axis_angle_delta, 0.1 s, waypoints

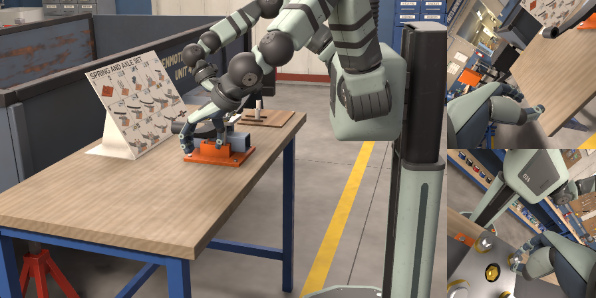R 437 -62 939, -3 2 -100, -81 58 4, 5, tips 9 26 104, 15 51 104, 6 37 53, -9 36 47. L 433 380 998, 0 0 -100, -97 25 0, 40, tips 37 -22 103, 17 -75 105, 6 -75 107, -11 -74 102. Base. Camera 278 1467 1388, 10 -94 -34, -99 -10 -3

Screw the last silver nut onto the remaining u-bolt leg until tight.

right position: 0.2 0.2 0.0; rotation: 0.05 -0.06 -1.00 1.9; gripper: 0.0; thumb: 1.6 3.4 -1.9; index: 0.4 -2.6 -1.4; middle: 0.0 0.0 0.0; ring: 0.0 0.0 0.0
left position: 0.0 0.1 0.0; rotation: -0.42 0.26 0.87 0.4; gripper: 4.1; thumb: 0.0 0.0 0.0; index: 0.0 0.0 0.1; middle: 0.0 0.1 0.0; ring: 0.0 -0.1 0.0
base: 0.0 0.0 0.0
